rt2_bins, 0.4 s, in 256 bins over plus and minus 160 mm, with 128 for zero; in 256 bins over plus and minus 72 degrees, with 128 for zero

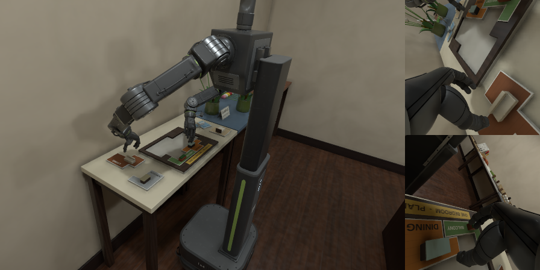R 256 43 88, 3 27 -96, -71 69 17, 50, tips 12 8 104, 20 71 105, 6 71 105, -8 34 55, -18 33 50. L 441 296 78, 31 6 -95, 6 99 9, 52, tips 13 -7 105, 20 -72 105, 5 -72 106, -8 -34 56, -18 -33 50. Base. Camera -329 949 712, 43 -77 -48, -85 -52 8

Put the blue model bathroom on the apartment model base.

0 148 78 129 130 125 76 95 128 128 128 128 128 128 128 128 128 128 128 128 128 128 128 132 133 122 128 127 132 92 128 128 128 128 128 128 128 128 128 128 128 128 128 128 128 128 128 128
